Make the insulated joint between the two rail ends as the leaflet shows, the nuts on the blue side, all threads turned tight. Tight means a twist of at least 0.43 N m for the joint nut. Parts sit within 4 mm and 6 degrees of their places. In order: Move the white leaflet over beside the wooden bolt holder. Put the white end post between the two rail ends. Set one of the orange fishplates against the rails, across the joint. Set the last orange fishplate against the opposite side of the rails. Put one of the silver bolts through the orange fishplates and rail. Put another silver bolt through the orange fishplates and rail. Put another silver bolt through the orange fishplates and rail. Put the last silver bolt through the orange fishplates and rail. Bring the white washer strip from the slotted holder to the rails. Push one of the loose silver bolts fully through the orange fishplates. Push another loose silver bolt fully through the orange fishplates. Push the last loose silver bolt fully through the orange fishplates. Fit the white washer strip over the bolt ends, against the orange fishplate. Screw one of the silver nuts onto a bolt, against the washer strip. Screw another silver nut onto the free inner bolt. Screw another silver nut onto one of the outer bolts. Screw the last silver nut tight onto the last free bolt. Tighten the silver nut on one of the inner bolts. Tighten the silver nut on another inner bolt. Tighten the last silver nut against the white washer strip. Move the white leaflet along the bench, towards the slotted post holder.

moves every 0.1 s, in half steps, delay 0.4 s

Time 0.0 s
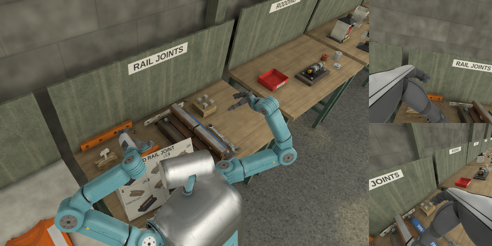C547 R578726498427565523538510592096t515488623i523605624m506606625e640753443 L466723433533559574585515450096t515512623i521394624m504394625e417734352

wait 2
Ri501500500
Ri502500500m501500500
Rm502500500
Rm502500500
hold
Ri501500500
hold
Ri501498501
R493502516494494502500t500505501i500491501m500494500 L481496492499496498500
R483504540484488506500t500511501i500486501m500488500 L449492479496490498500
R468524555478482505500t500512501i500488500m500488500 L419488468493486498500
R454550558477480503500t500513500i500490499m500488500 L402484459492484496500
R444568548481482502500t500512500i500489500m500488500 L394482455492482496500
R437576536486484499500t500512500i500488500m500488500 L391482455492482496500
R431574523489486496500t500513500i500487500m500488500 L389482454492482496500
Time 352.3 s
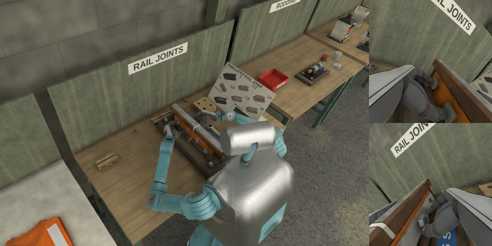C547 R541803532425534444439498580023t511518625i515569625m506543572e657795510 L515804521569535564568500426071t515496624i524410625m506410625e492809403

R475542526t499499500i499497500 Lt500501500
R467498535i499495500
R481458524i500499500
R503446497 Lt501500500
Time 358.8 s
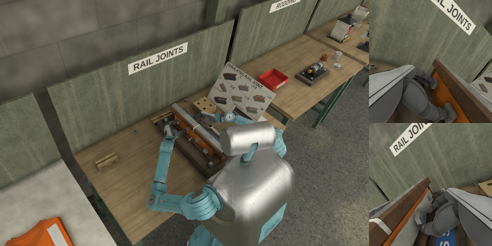C547 R540807532425534444440498580018t515523625i515569626m506544574e656796509 L515804521569534563568500426072t515497625i524410625m506410625e492809403

R506554492
R481550518
R467520535t499499500i499494499 Lt501499499
R476470530
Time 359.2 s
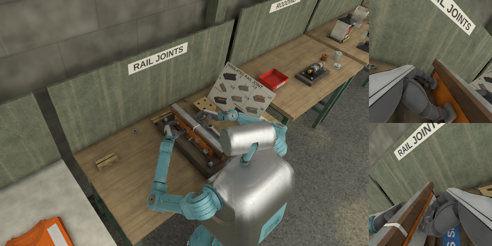C547 R543800528424534444440498580018t515524625i515569626m506544574e662790511 L515804521569534563567500426071t515496625i524410625m506410625e492809403

R494446508
R519454482i501500500 Lt501500500
R533484465t505507499i501500500
R526530468t502503499
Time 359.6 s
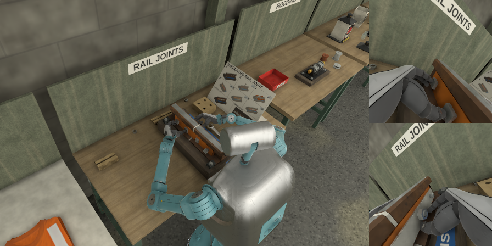C547 R541807531424534444440498580017t515525625i515570626m506544574e658795509 L515804521569534563567500426071t515496625i524410625m506410625e492809403

R505554491t501501500i499500500
R481550518
R467522535i499494499 Lt500501501
R476470530e470492520
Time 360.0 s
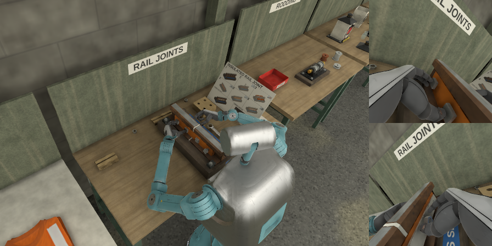C547 R543800528424534444440498580018t514523625i516569625m506544574e662790510 L515804521569534564568500426070t515496624i524410625m506410625e492809403

R494446508i500499500e499466521
R519452482
R533480465t506507499
R526530468
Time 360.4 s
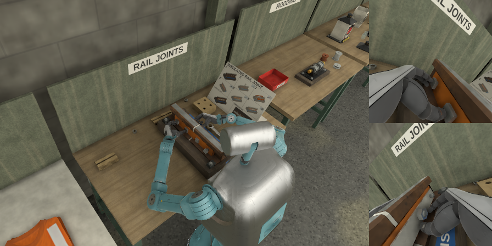C547 R541807531424534444440498580017t515524624i515570626m506544574e658796509 L515804521569535563568500426071t516496624i524410625m506410625e492809403

R506554492t500501500
R483550517
R467520535i500493499
R473472530i500498499 Lt500500499
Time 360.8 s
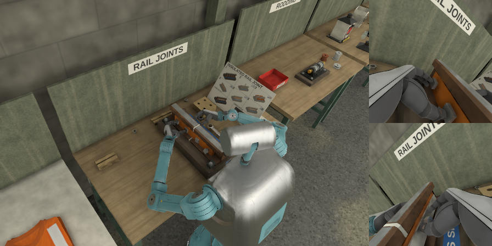C547 R543800528424534444440498580018t515523625i515569626m506544574e662789511 L515804521569534563568500426071t515496625i524410625m506410625e492809403

R494446508
R519452482i500501500
R533478465t508508499
R526530471
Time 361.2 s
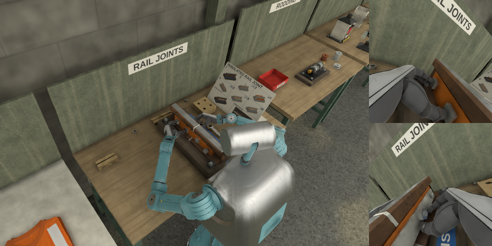C547 R541807531424534444440498580017t515524625i515570626m506544574e658795509 L515804521569534563568500426071t515497625i524410625m506410625e492809403

R506554492t501501500
R483552517i499498500
R468518534i499493499e456522510 Lt500500501
R474470529i500497500e471492521
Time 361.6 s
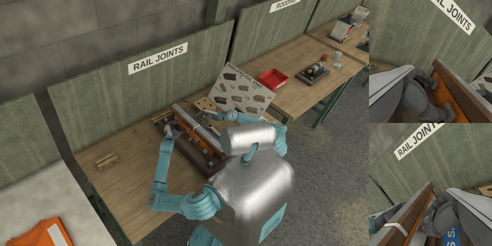C547 R543800528424534444440498580018t514523625i515569625m506544574e662790511 L515804521569534563568500426071t515496624i524410625m506410625e492809403

R490450510i500499500e495472519
R508466494
R516504484t506509499
R513518487t504509499 Lt501500500
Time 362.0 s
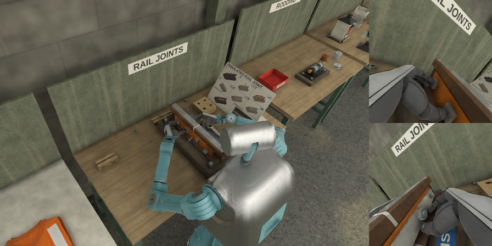C547 R541807531424534444440498580018t515524625i515570625m506544574e658795509 L515804521569535564568500426071t515497624i524410625m506410625e492809403

R505510493
Rt501502500
Rt499499500
R500500500501500502500t499496500i500502500
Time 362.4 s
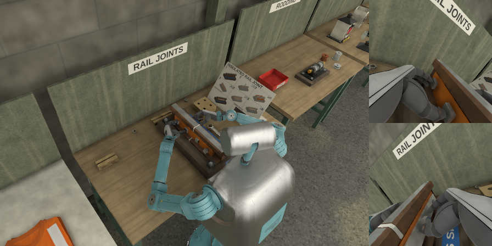C547 R541802530424534444440498580019t515522625i515569626m506544574e660791511 L515804521569534564568500426071t515497625i524410625m506410625e492809403

R499500498509500508500t499494500i500503500 Lt501499499
R499500498518500516500
R499500498520500518500
R499502498518500516500t500497500
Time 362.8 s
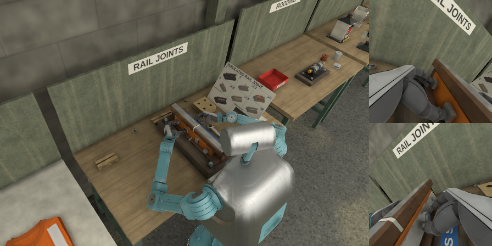C547 R542803529424534444440498580015t516526624i515569626m506544574e660792510 L515804521569534563568500426071t515497625i524410625m506410625e492809403

R499502498510500510500
hold
Lt501500501
Rt500499501
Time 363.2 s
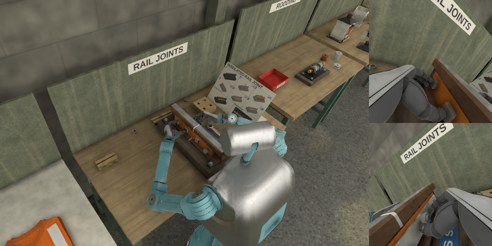C547 R542803529421533448441482579021t515522624i515572626m506544574e660796507 L515804521569535564568500426071t515496624i524410625m506410625e492809403

Rt500501501i500497500
Rt500504501i500494500
R499500498499502498500t501505500
Rt501506500i500494500
R499500498499500498500t501507500i500494500
R499502498499500498500i500494500
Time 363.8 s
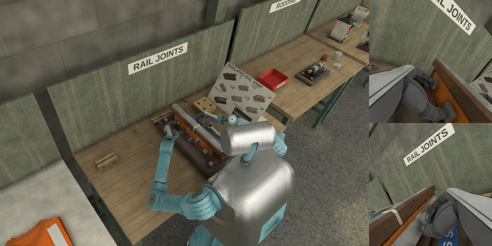C547 R542803530420532449441478578022t515521624i515572626m506544574e659800505 L515804521569534564568500426071t515496624i524410625m506410625e492809403

R497500500497500497500t501507500i500498500
Rt501502499i500497499
R499500498496500498500t502513496i502486496m500500499
R497500500485500489500t504524492i504476491m500500497
